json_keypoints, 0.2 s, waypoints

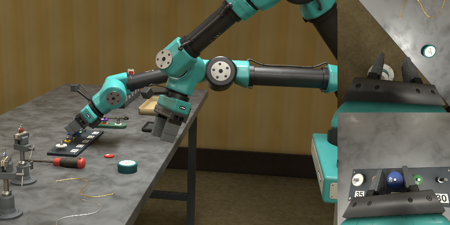R 974 -5 56, 76 9 -64, 12 -99 0, 41. L 591 350 149, 28 22 -93, 61 -79 0, 44. Camera 330 1778 550, 17 -96 -23, -98 -17 1
{"right": {"points": [882.4, -16.1, 132.7, 970.6, 25.1, 56.3, 977.8, -35.4, 56.2]}, "left": {"points": [557.1, 323.1, 261.3, 610.8, 324.2, 149.3, 571.5, 374.8, 149.3]}}

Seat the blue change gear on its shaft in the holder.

{"right": {"points": [882.2, -15.4, 129.2, 970.7, 22.6, 52.7, 977.1, -31.5, 52.6]}, "left": {"points": [557.1, 323.2, 261.3, 610.8, 324.3, 149.3, 571.5, 374.9, 149.3]}}
